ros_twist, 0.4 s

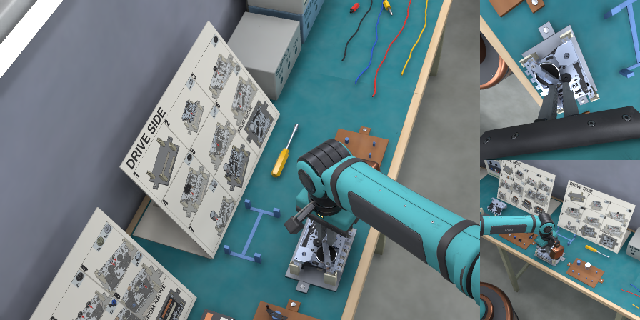R 587 -157 845, 0 0 -100, 100 5 0, 11. Camera 178 419 2014, 45 -42 -79, -77 -63 -10

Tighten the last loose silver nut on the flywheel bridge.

twist: {linear: {x: 0.013, y: 0.010, z: -0.001}, angular: {x: 0.01, y: -0.01, z: 2.08}}
gripper: {position: 0.011}
